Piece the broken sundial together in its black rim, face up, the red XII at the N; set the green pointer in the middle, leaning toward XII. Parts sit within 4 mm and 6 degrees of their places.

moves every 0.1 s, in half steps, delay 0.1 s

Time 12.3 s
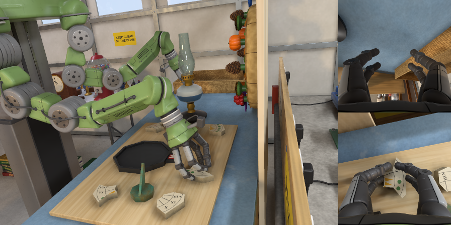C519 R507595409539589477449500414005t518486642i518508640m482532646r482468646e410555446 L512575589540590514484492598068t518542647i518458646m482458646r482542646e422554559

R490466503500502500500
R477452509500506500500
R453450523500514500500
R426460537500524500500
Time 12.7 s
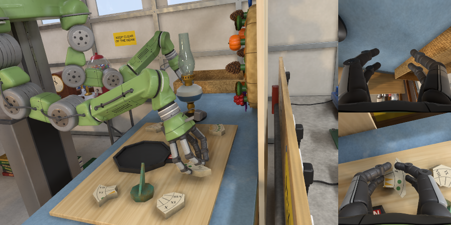C519 R505589410539589476448500415005t518486642i518508641m482532646r482468646e409554446 L512575589540590514484492598068t518542647i518458646m482458646r482542646e422554559

R405474547500530500500 L496498500
R394490553501532502500
R391498555501534502500
R389500556501536502500
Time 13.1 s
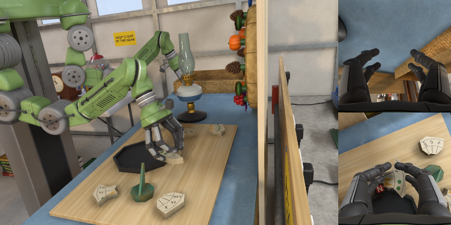C519 R486584420534589469432501427005t518486642i518508641m482532646r482468646e396559454 L512575590540590514484492598068t518542647i518458646m482458646r482542646e422554559

R391502555501536502500
R394502553502534503500
R405504547502530503500
R420508538501526502500
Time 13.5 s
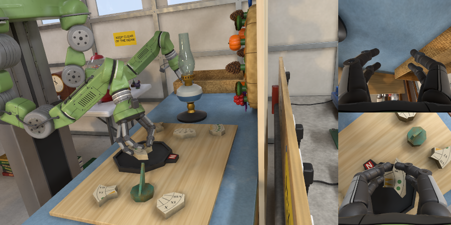C519 R463584432525589462415502447005t518486642i518508641m482532646r482468646e378563460 L512575590540591514484492598068t518542647i518458646m482458646r482542646e422554559

R447514524501518502500
R474514511
R490512503
R497506502501502502500
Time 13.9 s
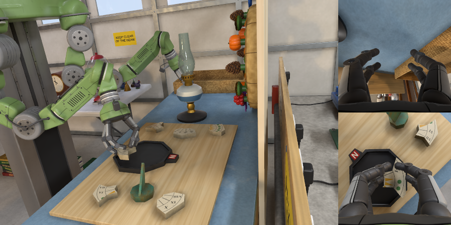C519 R451586437520589460409502458005t518486642i518508641m482532646r482468646e369564462 L512575590540590514484492598068t518542647i518458646m482458646r482542646e422554559

hold
hold
hold
hold
